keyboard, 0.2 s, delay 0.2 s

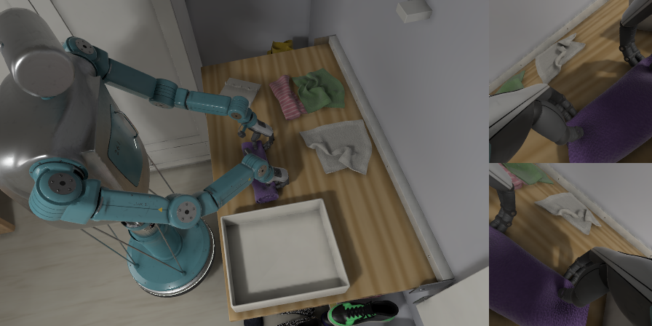R -8 1103 610, -23 97 8, 96 21 18, 19, tips 16 30 124, 21 64 125, 4 64 125. L -48 1103 785, -18 97 -16, -96 -21 -18, 24, tips 15 -27 125, 21 -66 126, 4 -66 126. Base. Camera 1915, -9 84 54, 99 11 0

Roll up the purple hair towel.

R> d2 r18 i1 l4 z25 thumb 0 -8 0 index 0 5 0 middle 0 6 0 L> d3 r18 s1 i1 l4 z20 thumb 0 6 -1 index 0 -4 0 middle 0 -4 0
